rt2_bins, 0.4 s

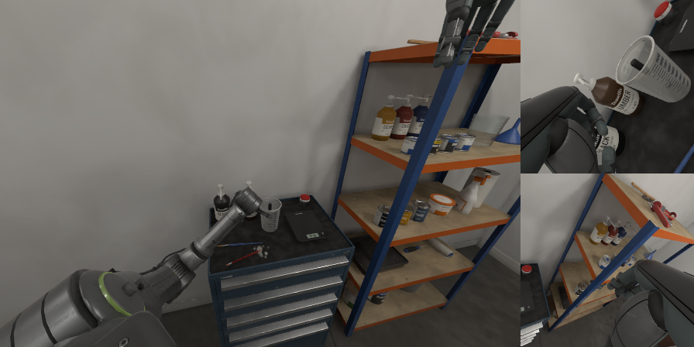R 707 45 763, 0 0 -100, 100 0 0, 114, tips 18 -13 147, 25 124 148, 5 125 149, -15 125 145, -33 123 122. L 619 554 164, -7 41 -91, -87 -47 -15, 8, tips 21 -37 128, 21 -75 130, 7 -52 88, -12 -48 78, -25 -47 71. Camera 130 60 731, 70 55 -45, 62 -79 0

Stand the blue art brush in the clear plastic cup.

0 128 128 128 128 128 128 0 128 128 128 128 128 128 128 128 128 128 128 128 128 128 128 98 147 68 83 112 161 236 128 128 128 128 128 128 128 128 128 128 128 128 128 128 128
